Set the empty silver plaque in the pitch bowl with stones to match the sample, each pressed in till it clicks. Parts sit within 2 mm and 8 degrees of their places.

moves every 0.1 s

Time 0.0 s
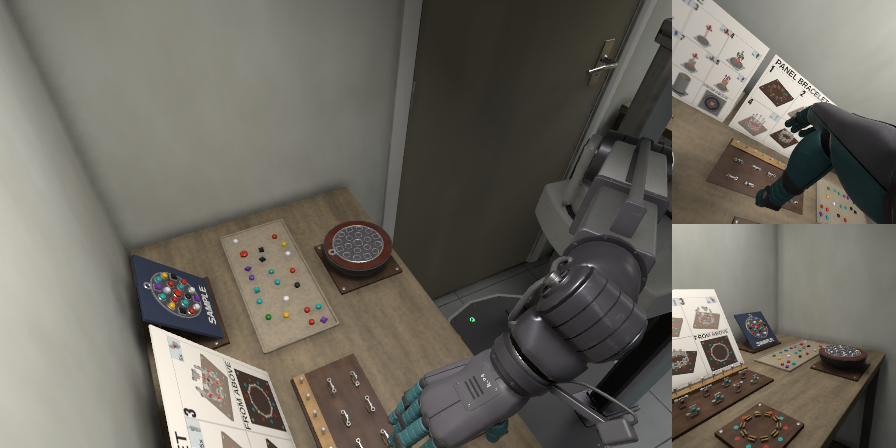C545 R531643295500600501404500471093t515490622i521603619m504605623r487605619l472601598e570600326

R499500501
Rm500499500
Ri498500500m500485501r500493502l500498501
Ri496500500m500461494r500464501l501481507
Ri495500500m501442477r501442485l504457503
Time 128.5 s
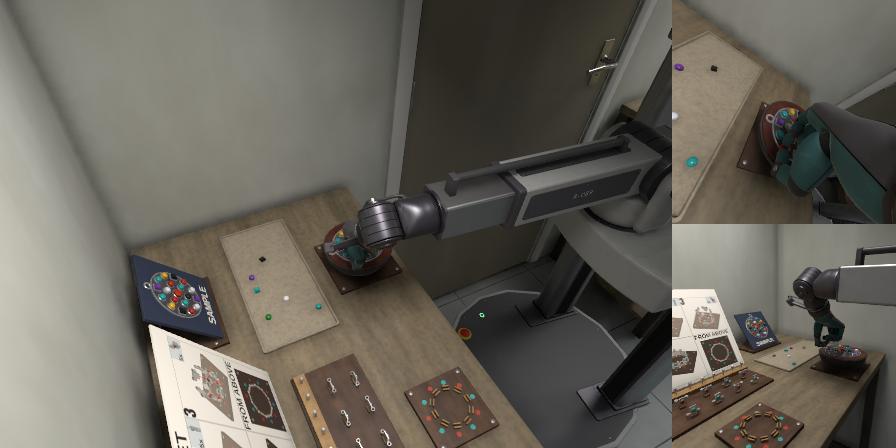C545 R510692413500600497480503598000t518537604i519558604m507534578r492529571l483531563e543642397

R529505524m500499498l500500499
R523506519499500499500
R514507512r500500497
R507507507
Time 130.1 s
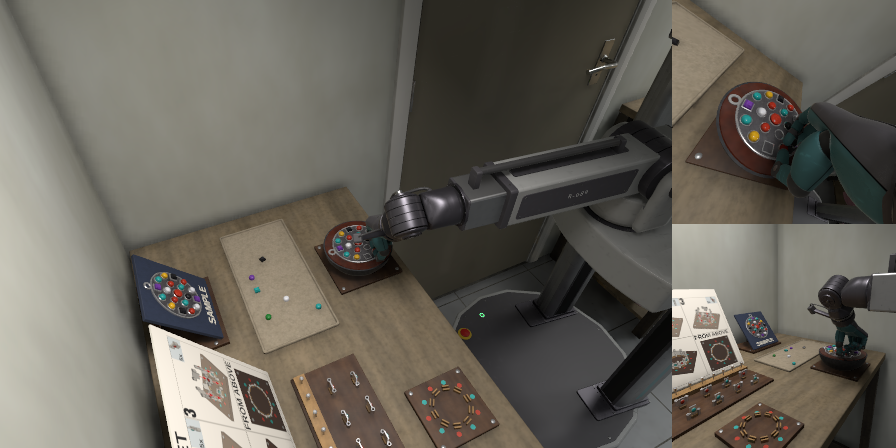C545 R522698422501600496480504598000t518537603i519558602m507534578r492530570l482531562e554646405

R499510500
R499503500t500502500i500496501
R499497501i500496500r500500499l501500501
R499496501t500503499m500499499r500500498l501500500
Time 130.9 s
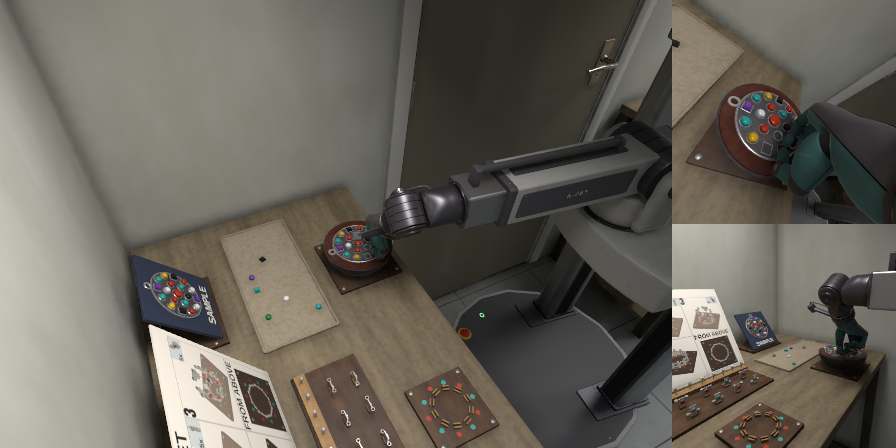C545 R522697422501600496480505598000t518539603i519555602m507533576r492530569l482531562e554645405

Rt500499501i500501501m500500501r500500499
R499498500t500497501i500502501r499500500l500500501
R498493499r499500500l500500501
R492490494t500495501i499505501m500501503r500501503l500500502
R483491487t500496500i499506501m499502505r500500505l500501502
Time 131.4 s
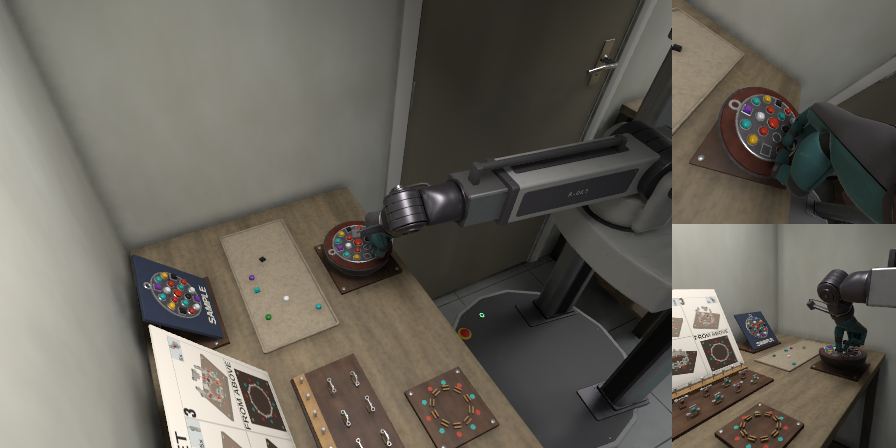C545 R521695421501600496480505598000t518536604i519557603m507533577r491530570l482531562e553643404

R473496477m500501503r500500505l500501502
R466501470501500500500m500501503r500501505l500501506
R462506467502500501500m500501503
R460510466r500501503l500501505
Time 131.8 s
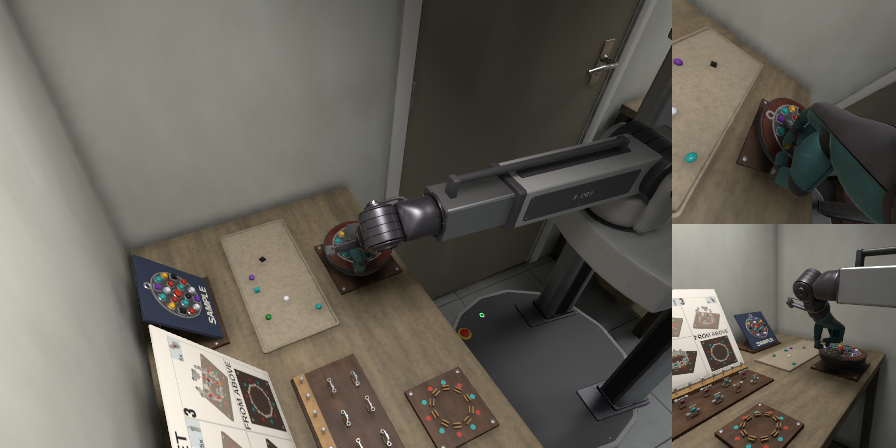C545 R507694409501600497480503598001t518533604i519563604m507535582r492531576l482532568e539643393

R461516466501500501500m499501503
R464521470501500500500m500501503
R473524477501500501500m500501503
R482525485501500501500
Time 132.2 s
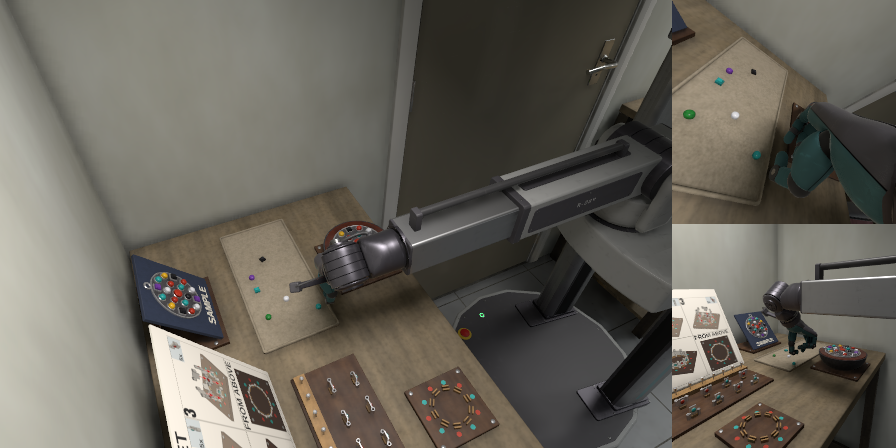C545 R493702396501600500480500598002t518533604i519563604m507536586r491531578l482532570e524651380

R490521492
R496515497
R499508500
hold
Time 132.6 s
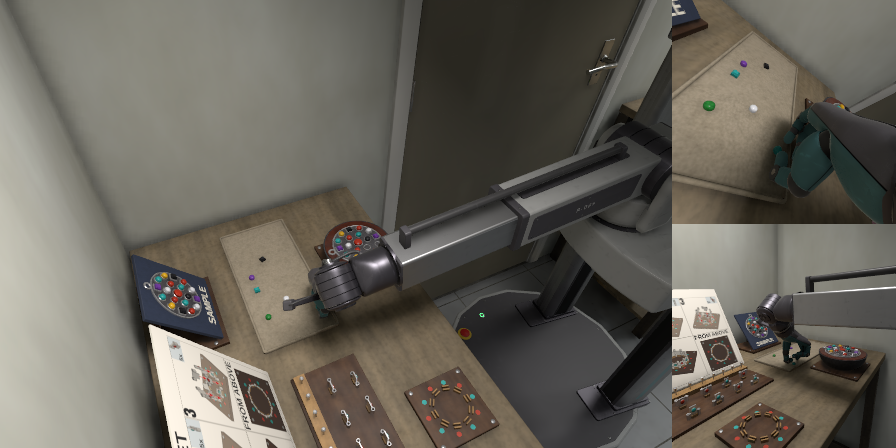C545 R490709394500600500480500598002t518533604i519563604m507536587r491531578l482532570e522657378

R500500500500500500500
hold
hold
hold
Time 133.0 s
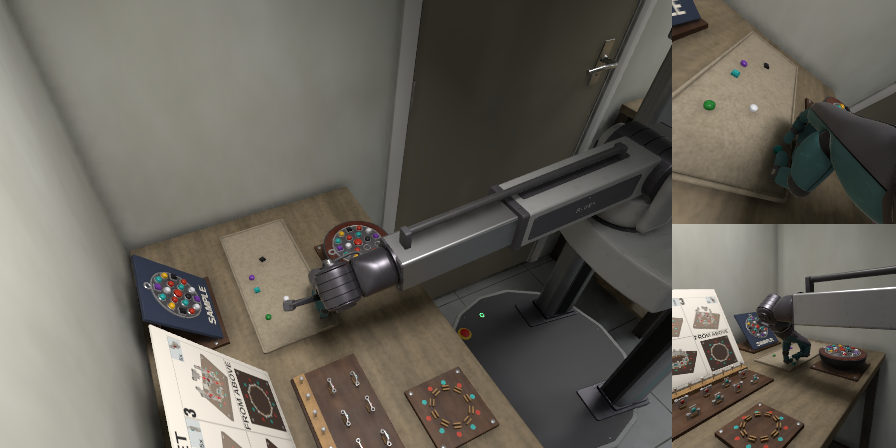C545 R490709393500600500480500598002t518533604i519563604m507536587r491531578l482532570e522657377

R497505501t500503500i500497500
R496510500t500505500i501496499
R497508500i501496499
Ri501496499
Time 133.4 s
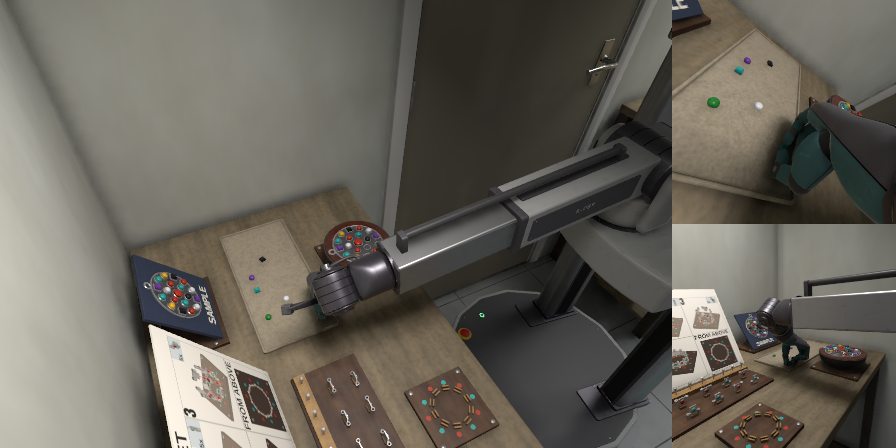C545 R489712393500600500480500598000t518537604i519559604m507536587r491531578l482532570e521659377

Rt500499500i499500500
Rt500500498i500498499m500500499r500500498l501500500
Rm500498496r500499496l501499497
Rt500502499i500497499l501499496
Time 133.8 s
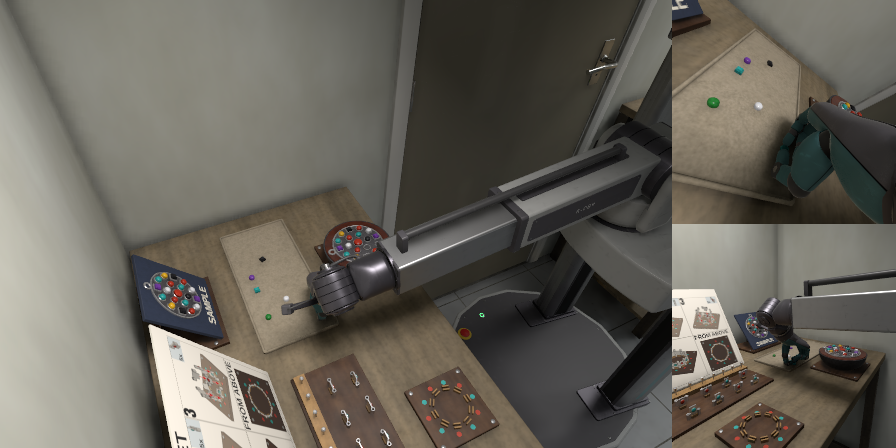C545 R489712393500600500480500598000t518536603i519558603m507535584r492531576l482532568e521659377

Ri500497499m500498496r500499496l501499496
Rt500503499m500498496r500499496l501499496
Rm500498496r500499496l501500496
R499498501m500499496r500499496
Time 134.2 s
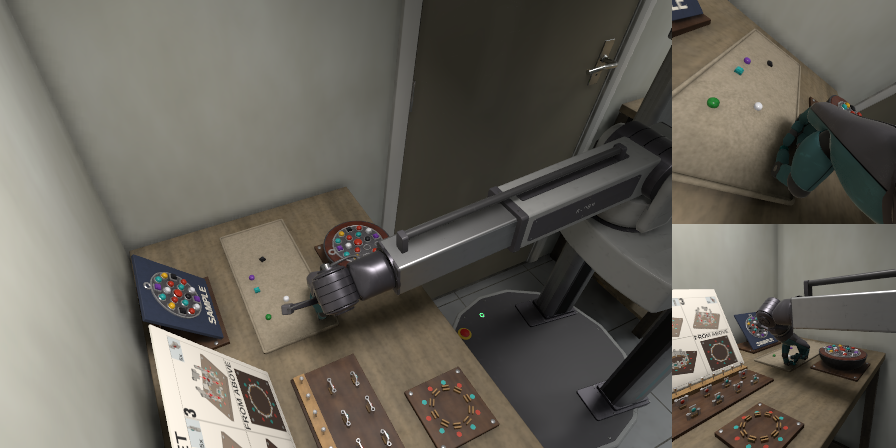C545 R489712393500600500480500598000t518537604i519558604m507533580r492529572l483531563e521659377

R500494501r500500496
R501488502t500502499m500501498
R505481506l500500501
R510475512499500500500m500501500r500500499
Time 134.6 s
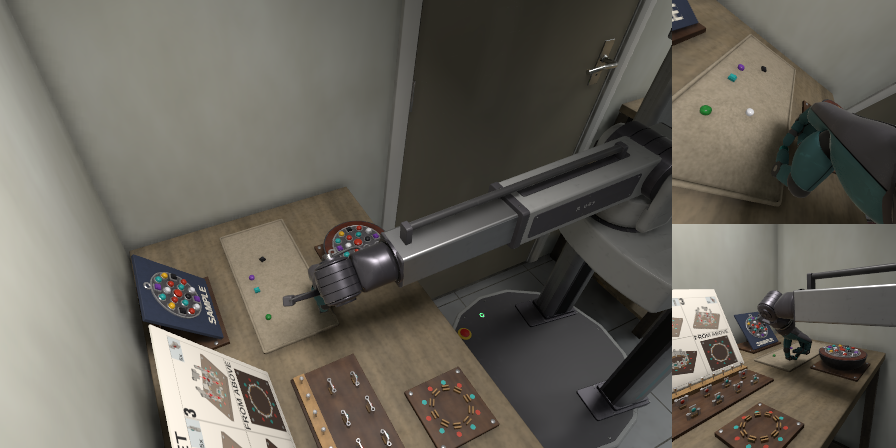C545 R490707394500600500480500598000t518537604i519558604m507533577r492529570l483531561e522655378

R517471521l500500502
R524471529499500499500
R529475534499500499500
R532480537499500500500
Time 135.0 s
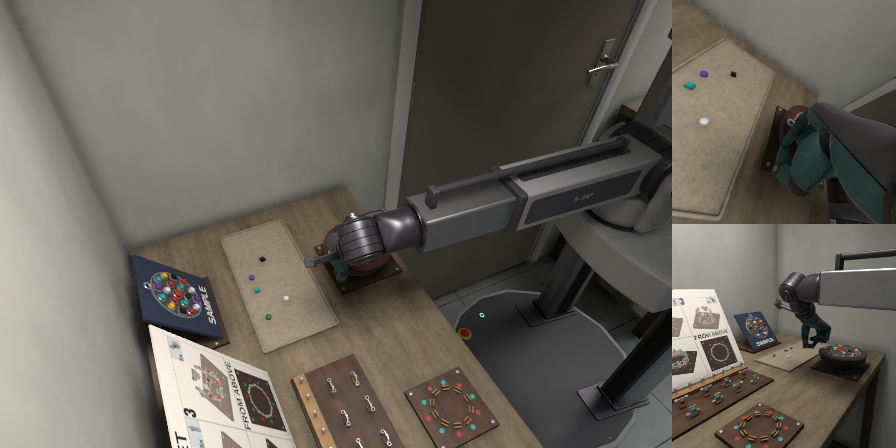C545 R500695405501600498480502598000t518537604i519558604m507534577r492529570l483531562e532644389

R533487539499500500500
R533494537499500499500
R528502532499500499500t500503498l501500501
R521508525i501496499m500500499l501500500
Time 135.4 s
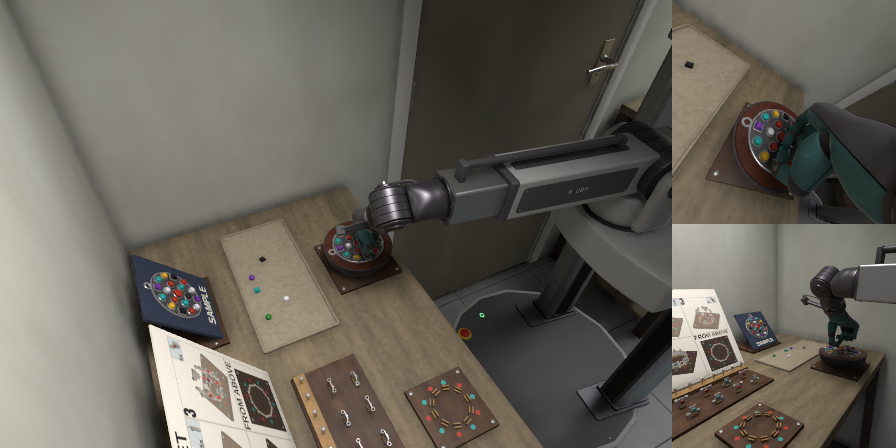C545 R515692422501600496480504598000t518537604i519558604m507534577r492529570l483531562e546641404

R512511515r500500498
R505510507500501499500i501496498
R500506502i500497498
hold
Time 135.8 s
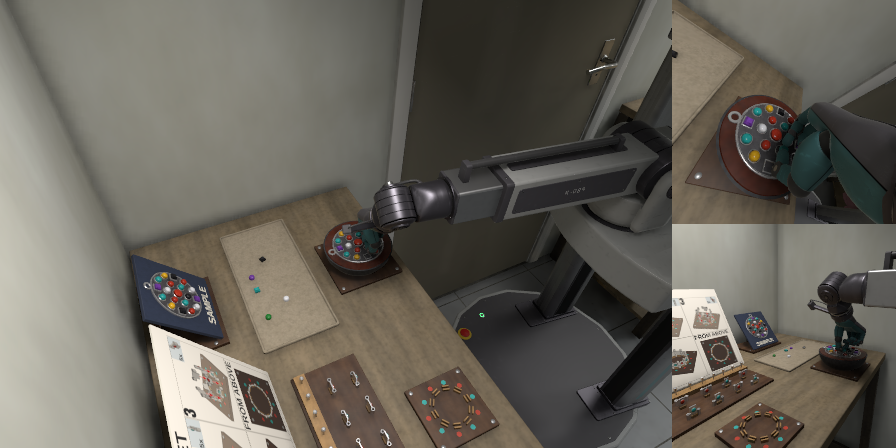C545 R517696425501600496481505598000t517537604i519558604m507534577r492529569l483531562e549644408

Rm500500501r500500499l501500501
hold
R500501500r499500500l500500502
R499502500
R499504500
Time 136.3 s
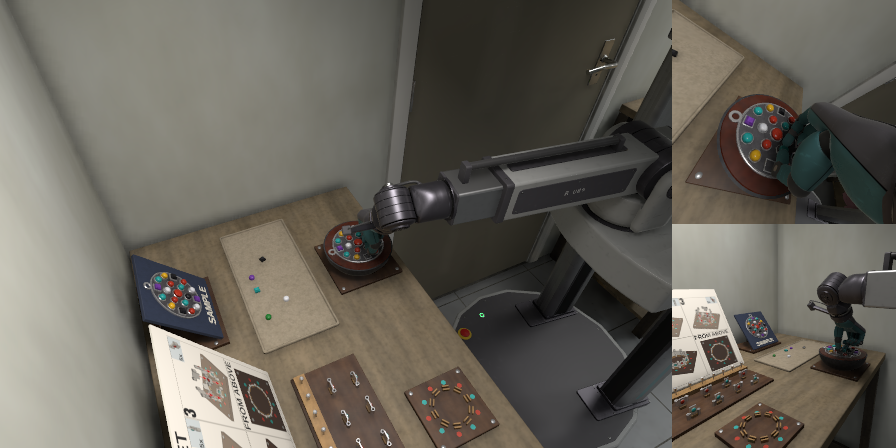C545 R517696425501600496481504598000t517537604i519558604m507534577r492529570l482531563e549644408

R499506501
R499508501
R499509500
R499512500
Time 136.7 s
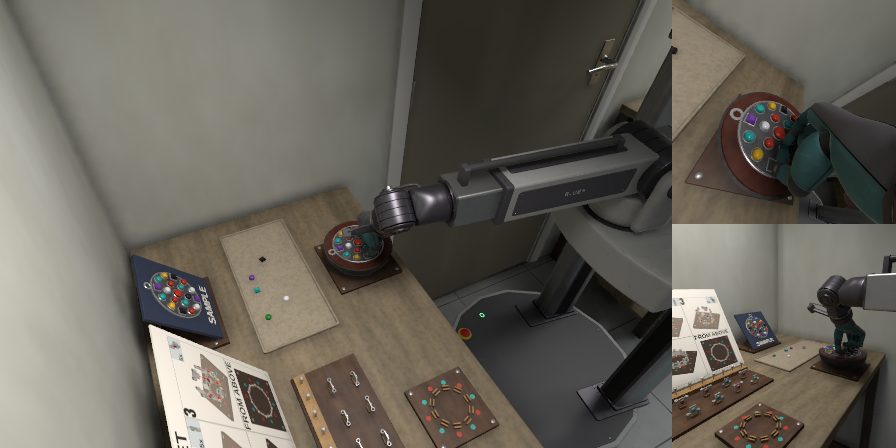C545 R517698425501600496481504598000t517537603i519558602m507534577r491529570l482531563e549646408

R499512500
R499510500
R499503500r500500499
R499497501r500500498l501500500
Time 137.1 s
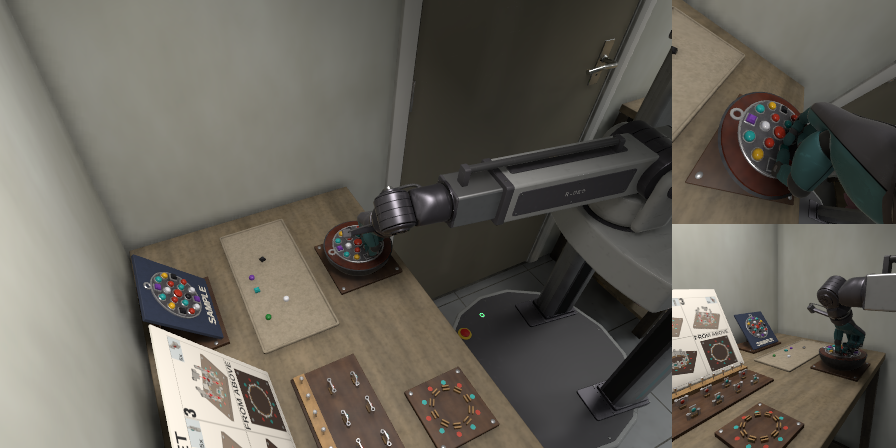C545 R517698425501600496481504598000t517537603i519558602m507534577r491529570l482531563e549646408

R499496501m500500499
Ri501496498r500500497l501500499
Rt501504498
hold
Rt500503498i500497498
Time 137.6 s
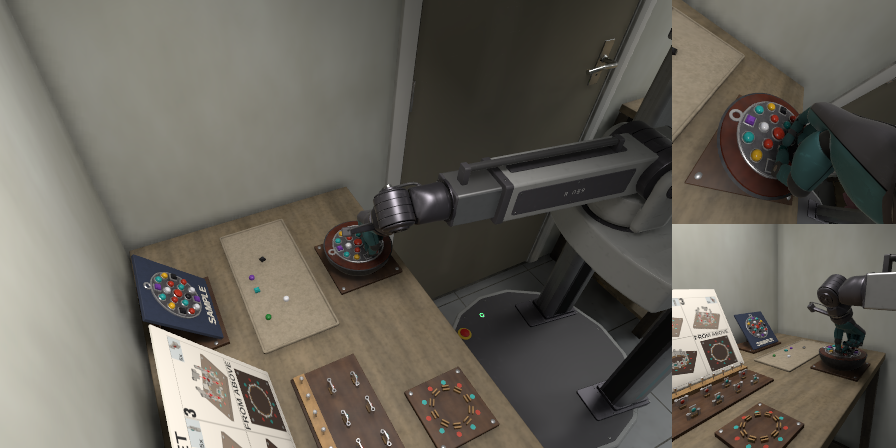C545 R517697425501600496481504598000t518537605i519557603m507534577r492529569l483531561e549645408

Rt500501499i500499500r500500499
R499500500t500499500i500502501r500500501l500500501
R499497500
R498493500t500497500i499505501m500501503r500500503l500500502
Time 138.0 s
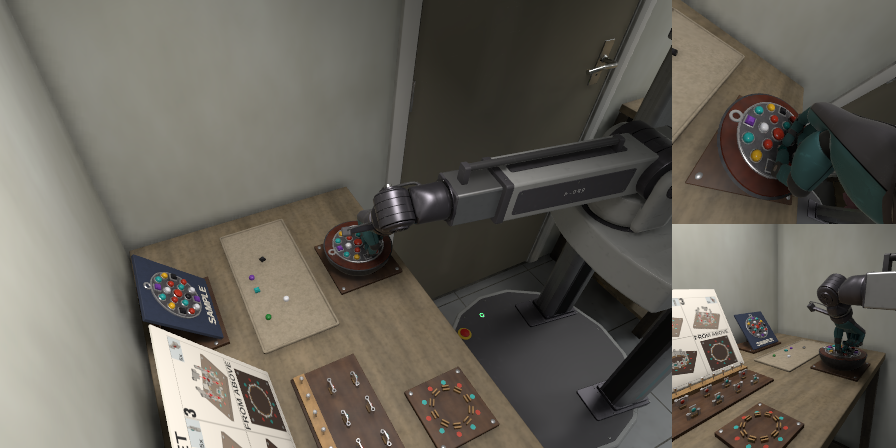C545 R517697425501600496481504598000t518537604i519557603m507534577r492529569l482531561e549645408

R490491501t500496500i499506501m500500505r500501503l500500502
R479492502500499500500m500502507r499502505l500500502
R467494503500495500500m499501506r499502504l500501502
R458497503500491501500m499501503r500501505l500502507
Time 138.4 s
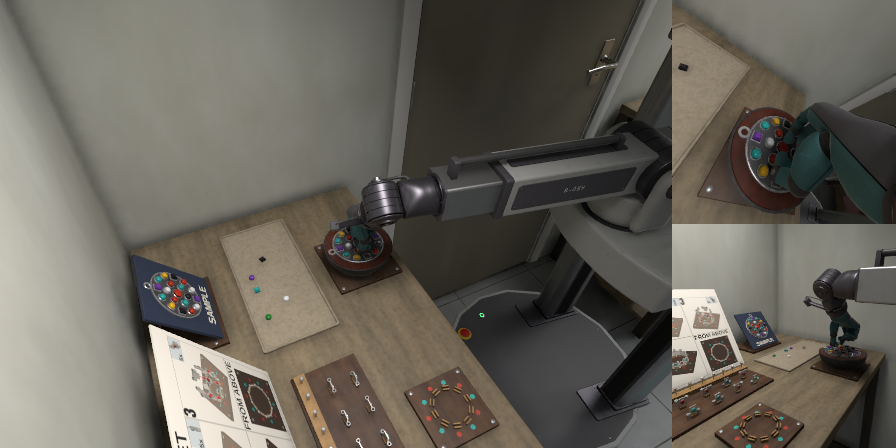C545 R509693425502600496478505597002t518533604i518563604m507535583r491531575l482531564e542642408

R452501503501489501500m500501503r500500503
R449503504501488501500m500501502r500500502
R448505504501488501500m500501502
R448507504501488501500
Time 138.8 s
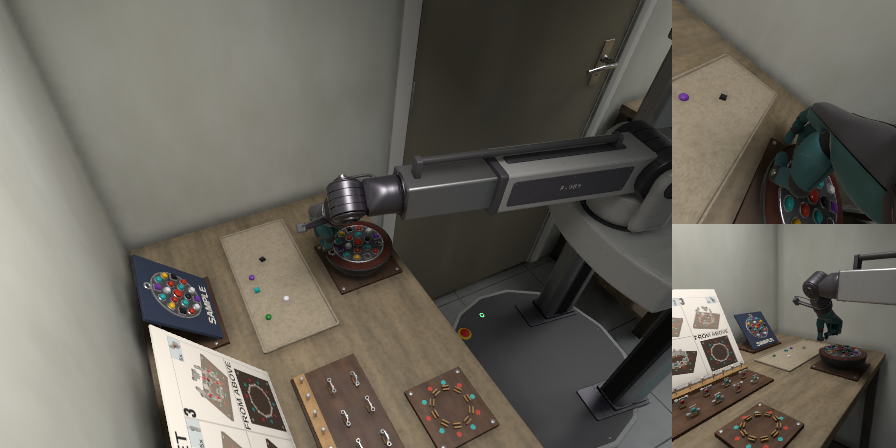C545 R488694427502600497462503592003t518532604i518564604m506536586r491531578l482532570e525643410

R449509504501488502500
R450512504501489502500
R452516503501489502500
R456519503501488501500l500500501
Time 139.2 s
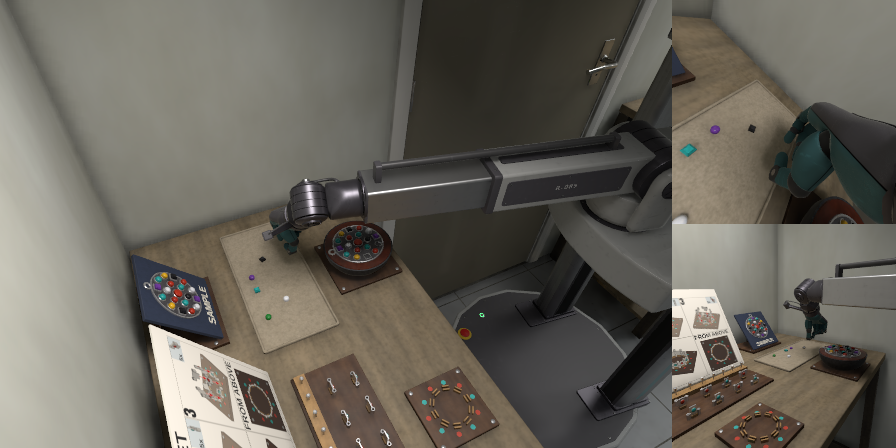C545 R467699428502600499447502585003t518532604i518564604m506536586r491531578l482532570e508647412

R466521503501488501500
R476522502501489502500
R487518501501492502500
R495513501
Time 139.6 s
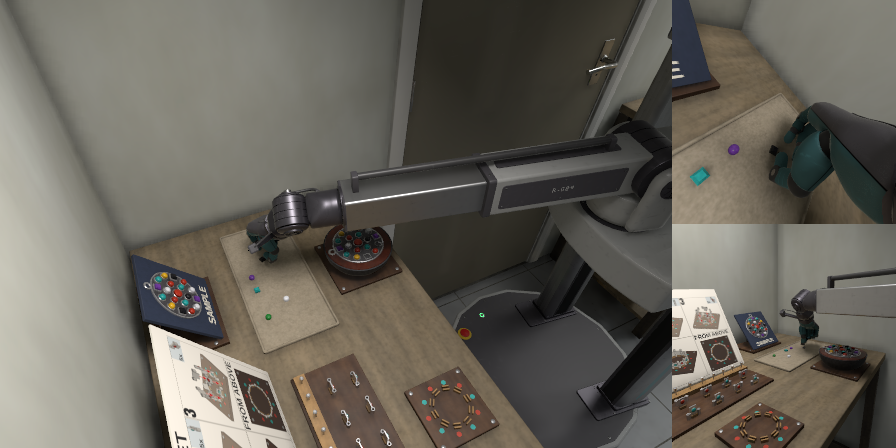C545 R456707428501600501435500576003t518532604i518564604m506536586r491531578l482532570e501655414

R499507501
hold
hold
R498506499t500502500i500499500
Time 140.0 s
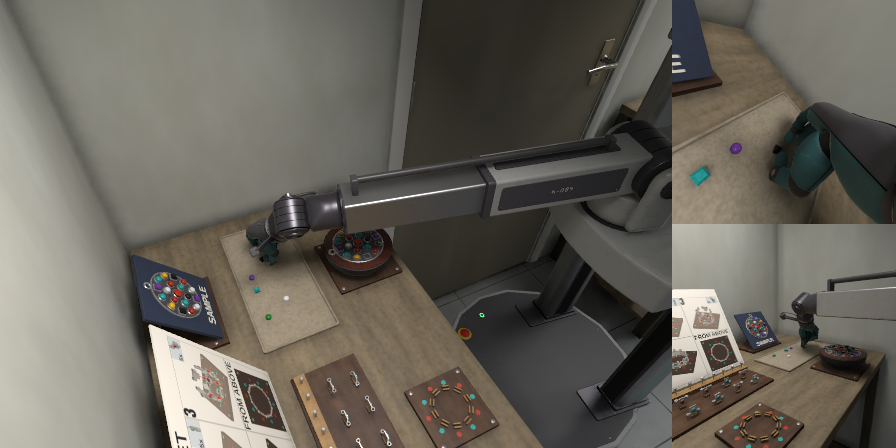C545 R455709429500600501434500575003t518532604i518564604m506536586r491531578l482532570e501657414

R497511498500501500500t500505500i500496500
hold
R499503499i501495499
Rt500502500i501495499
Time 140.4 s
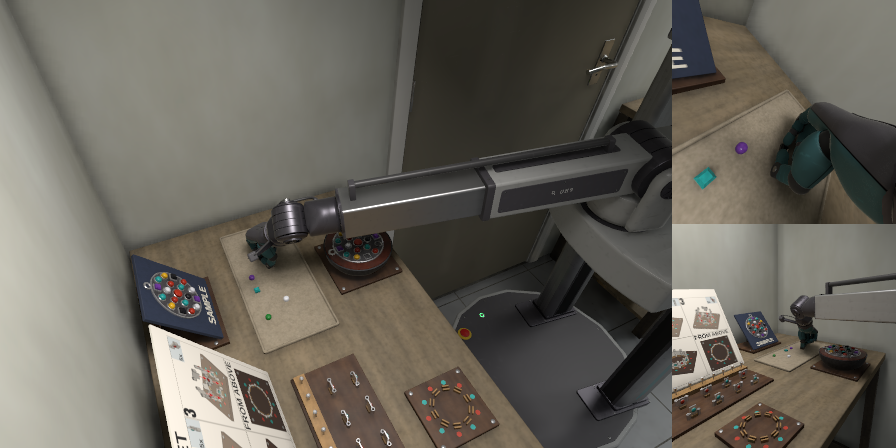C545 R455712428500600501435499576000t518537604i519560604m506536586r491531578l482532570e500659413

Rt500501500i501495499
Rt500499499i500498499m500500499r500500499l501500500
Rt500500498i500498498m500498496r500499496l501499497
Rl501499496
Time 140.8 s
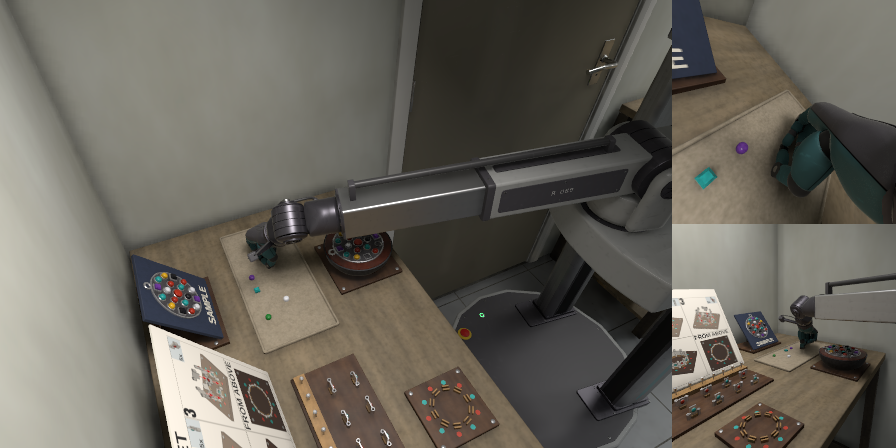C545 R455712428500600501435500576000t518536604i519557604m506536585r491531578l482532569e500659413

Rt501504498i501497498m500498496r500499496l501499496
Rm500498496r500499496l501499496
Rm500498496r500499496l501500497
Rt500503499m500499496r500499496l501500497
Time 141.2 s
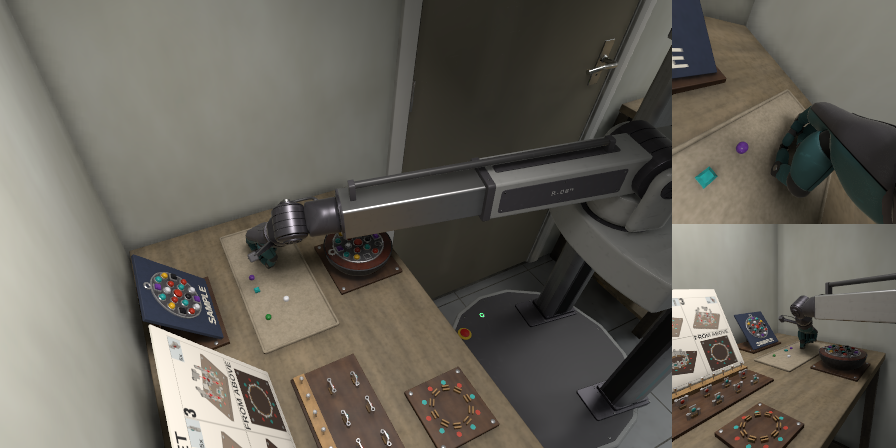C545 R455712428500600501435500576000t518537604i520557603m506533580r492530573l483531564e500659413

Rr500499496
hold
Rm500500498r500500497
hold
R500500501
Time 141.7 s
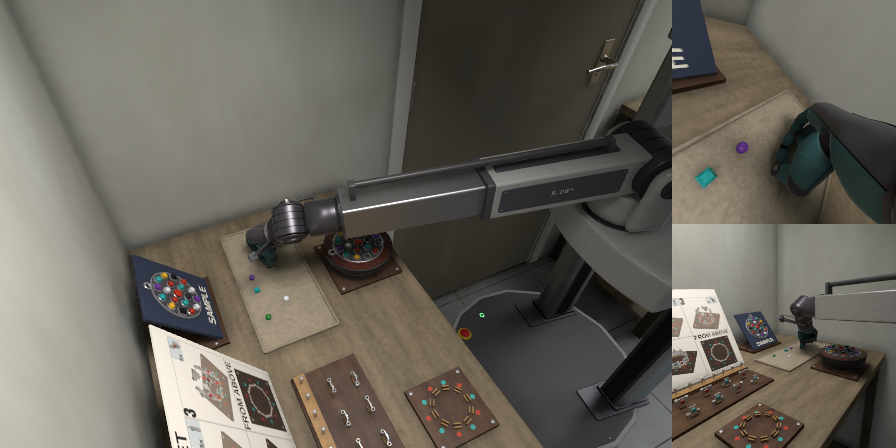C545 R455712428500600501435500576000t518537604i520557603m506533577r492529570l483531562e500659413

R500498501
R500494500
R502490500500501500500
R508483499499503500500
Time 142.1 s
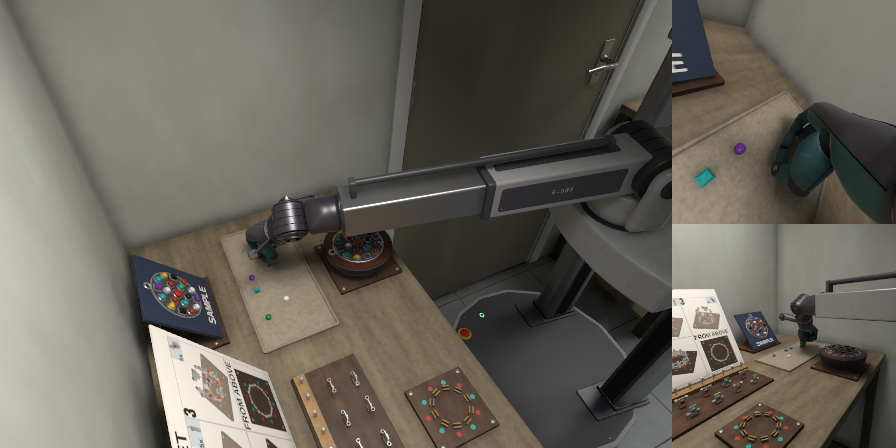C545 R455710428500600501435500576000t518537604i520557603m506533576r492529569l483531561e500657413

R516478497499505499500
R527475495499506499500
R536476494499507499500
R543478493498507499500
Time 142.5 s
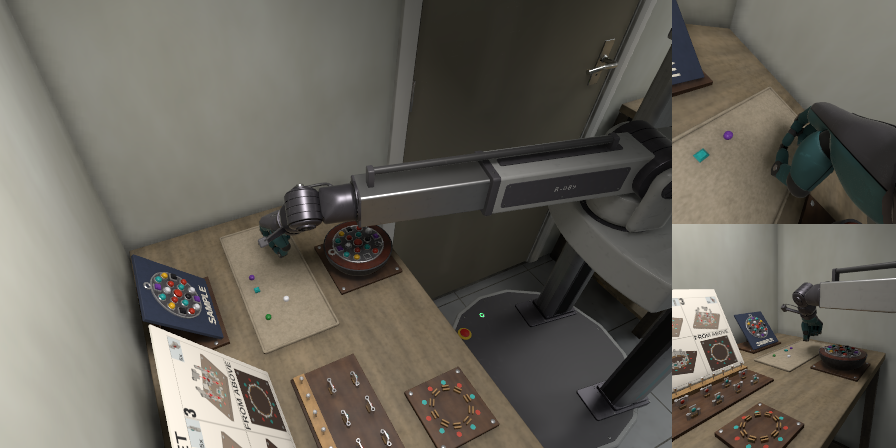C545 R464701426501600499441501581000t518537604i520557603m506533576r492529569l483531561e509648411

R547482492498507499500
R549485492499507498500
R549488492499507498500
R550492492499506498500
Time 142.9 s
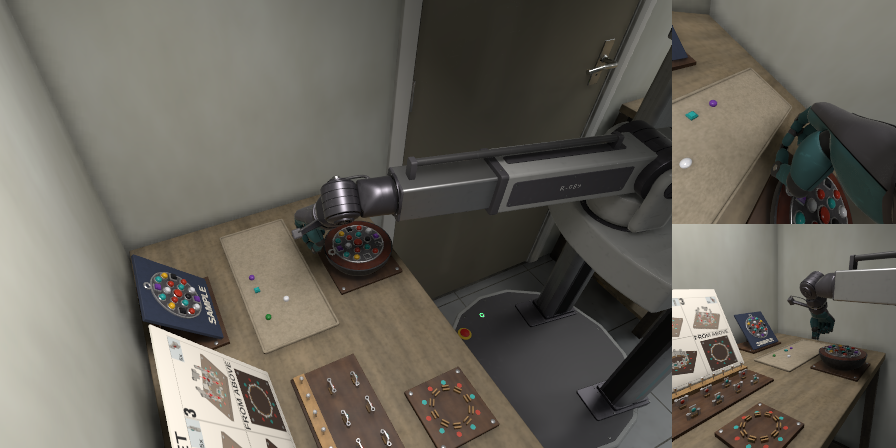C545 R487693423501600497451503587000t518537604i520557603m506533576r492529569l483531561e527642408

R550494492499506498500
R549497491499507498500
R546501492498507498500
R539506493498507498500
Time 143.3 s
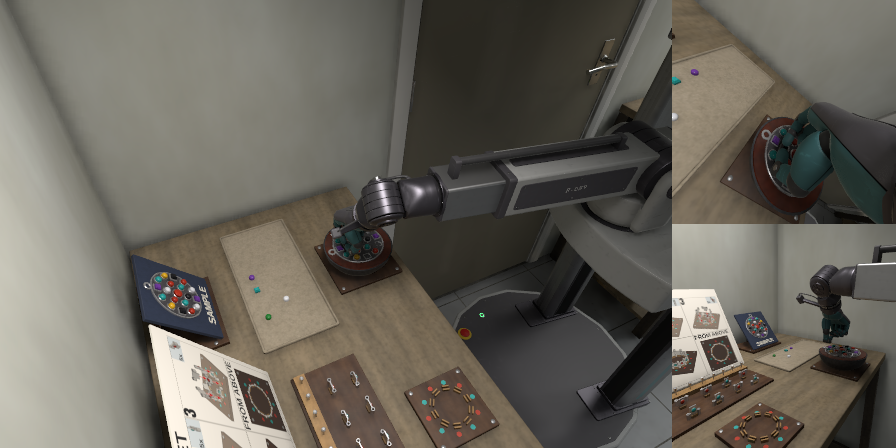C545 R508691419502600495459506591000t518537604i520557603m506533576r492529569l483531561e545640406

R530509496499506498500t500504497i500497499m500500499r500500497l501500500
R518511497499504499500
R508510498499502499500
R502506500500501499500
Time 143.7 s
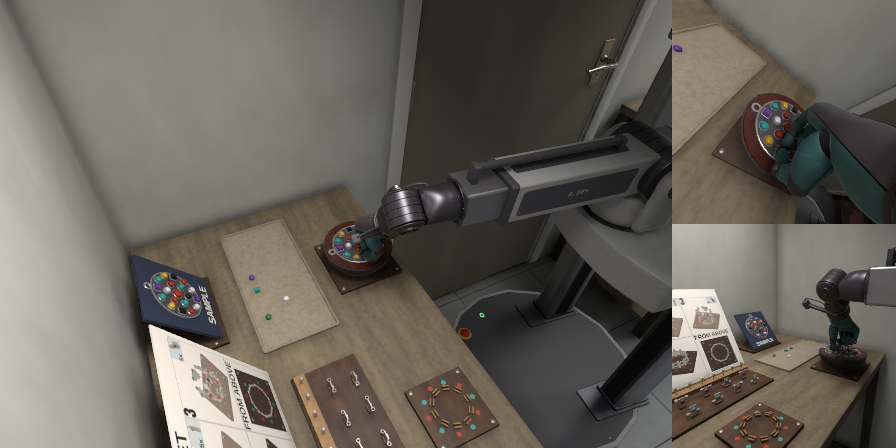C545 R517695418502600493465507593000t518537604i519558604m507533575r492529568l483531561e552643405

hold
hold
hold
R499502500
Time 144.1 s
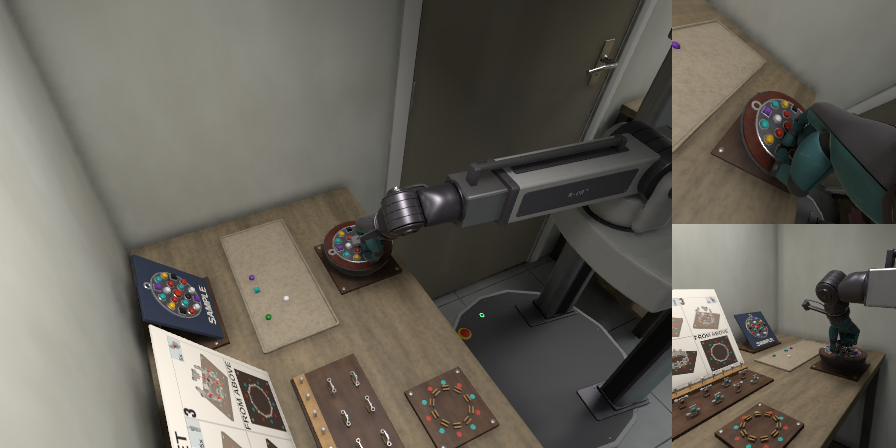C545 R517696418503600493465507594000t518537604i519558604m507533575r492529568l483531561e552644405

R499504500
R499507500
R499508501
R499509501
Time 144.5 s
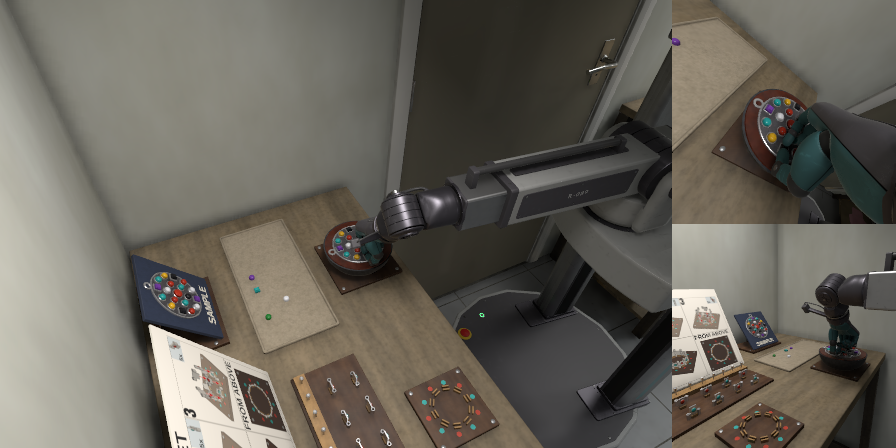C545 R517698418502600493465507593000t518537603i519558603m507533575r492529568l483531561e552645404

R499512500
R499512500t500502499
R499510500
R499503500
